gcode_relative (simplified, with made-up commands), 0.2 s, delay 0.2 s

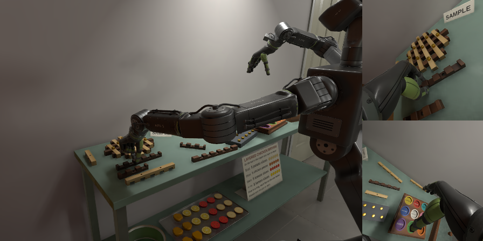R 463 -103 328, 1 0 -100, 100 0 1, 96, tips 15 -12 123, 21 106 124, 4 106 125, -13 107 122, -28 104 102. L 514 593 26, 0 1 -100, -100 -2 0, 5, tips 15 -32 124, 16 -61 125, 6 -44 70, -10 -41 62, -21 -39 56. Base. Camera -297 968 484, 76 -57 -32, -60 -80 0

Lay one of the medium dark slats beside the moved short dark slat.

T2 G91 G1 X-0.1 Y-0.5 Z5.6 A0.0 B0.0 C0.0 S0.0
T2 M100 (middle) 0.0 -0.1 -1.4
T2 M100 (ring) 0.0 0.1 -1.3
T2 M100 (little) -0.2 -0.5 -1.0
